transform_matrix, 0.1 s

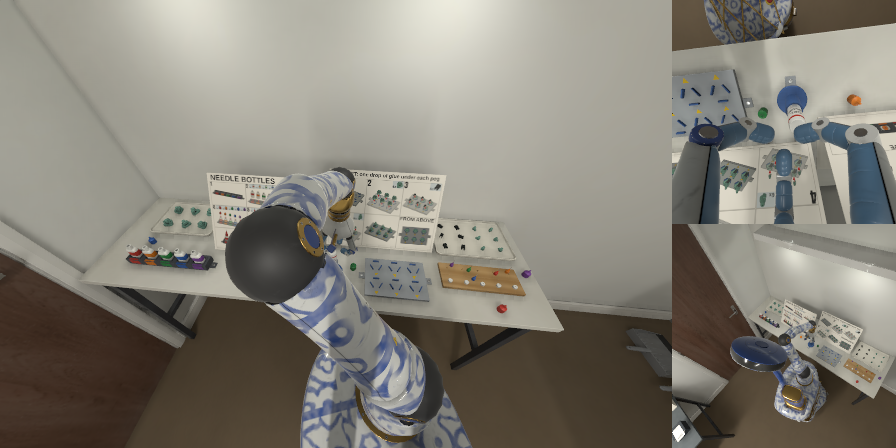R 436 42 941, 0 1 -100, 81 59 0, 24, tips 0 -20 133, 18 10 133, -17 10 133. Base. Camera 18 135 1508, 67 -14 -73, -20 -98 0
matrix: -0.593 0.805 0.000 0.436 0.805 0.593 0.005 0.042 0.004 0.003 -1.000 0.941; gripper: 0.024; thumb: 0.000 -0.020 0.133; index: 0.018 0.010 0.133; middle: -0.017 0.010 0.133
base: 0.000 0.000 0.000

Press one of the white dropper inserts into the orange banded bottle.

matrix: -0.592 0.806 -0.003 0.420 0.806 0.592 0.001 -0.008 0.002 -0.002 -1.000 0.940; thumb: 0.000 -0.019 0.133; index: 0.018 0.010 0.132; middle: -0.017 0.009 0.133
